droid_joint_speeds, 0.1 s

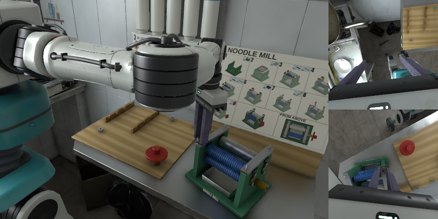R joints 66 100 -71 109 -88 84 -133, 317 -516 174, 0 0 -100, 60 80 0, 22. L joints 132 55 -95 116 -54 105 -115, 330 231 406, 0 0 -100, 0 -100 0, 128. Torso joints 401. Base. Camera -250 -695 578, 77 42 -47, 49 -87 2

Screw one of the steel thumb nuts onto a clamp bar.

[-0.11, 0.01, 0.09, 0.00, 0.02, -0.02, 2.25, 1.00, 0.00, 0.00, 0.00, 0.00, 0.00, 0.00, 0.00, 0.00, 0.000, 0.000, 0.000, 0.00]
